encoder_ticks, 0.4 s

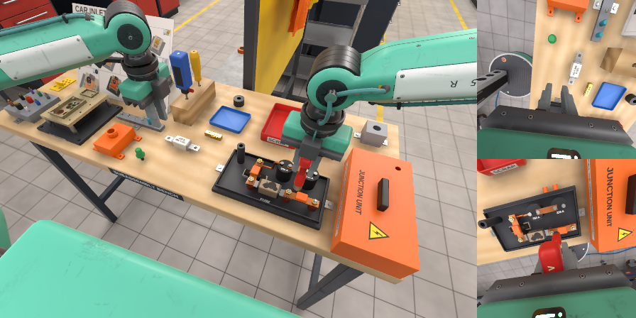R joints 115 19 -110 114 -71 71 -85, 456 -8 155, 0 0 -100, -12 -99 0, 21. L joints 96 70 -88 119 96 -96 -44, 483 354 169, 0 0 -100, 100 -6 0, 18. Torso joints 660. Base. Camera 128 27 546, 60 21 -77, 32 -95 0
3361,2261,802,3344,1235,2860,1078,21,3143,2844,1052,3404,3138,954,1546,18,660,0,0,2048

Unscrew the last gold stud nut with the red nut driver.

3432,2260,733,3359,1287,2798,1647,0,3143,2844,1053,3404,3138,953,1546,18,659,0,0,2048
